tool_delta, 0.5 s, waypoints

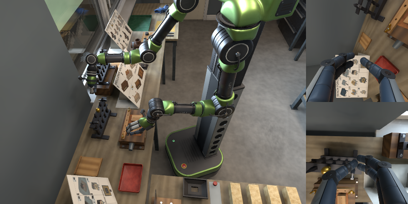R -469 962 917, -21 98 3, 0 -4 100, 0, tips 0 -6 143, 12 8 145, -12 7 145. L -183 935 567, -84 51 -19, 48 86 19, 14, tips 0 16 146, 12 -14 147, -12 -15 147. Base. Camera 1214, -5 77 64, 100 6 0

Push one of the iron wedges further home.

R496501526501496502505t500495502i500502502m500503502 L643518558505528517499t500499500i500500500m500501500 B500500500
